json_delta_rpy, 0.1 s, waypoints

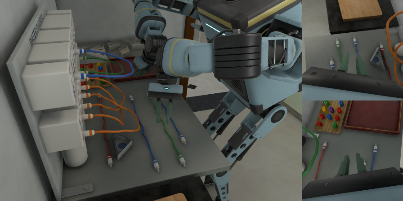R 448 -120 922, 23 -50 -84, -92 -40 -1, 21. L 446 227 922, 22 50 -84, 92 -38 1, 21. Base. Camera 656 799 1409, -23 -80 -56, -96 27 1

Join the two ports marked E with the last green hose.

{"right": {"position": {"x": -23.5, "y": 27.4, "z": -40.0}, "rotation": {"roll": 0.1, "pitch": 0.2, "yaw": -15.9}}, "left": {"position": {"x": -27.7, "y": 49.3, "z": -40.0}, "rotation": {"roll": 0.0, "pitch": 0.0, "yaw": 15.9}}, "base": {"forward": -0.7, "left": 0.3, "turn_left": 0.0}}
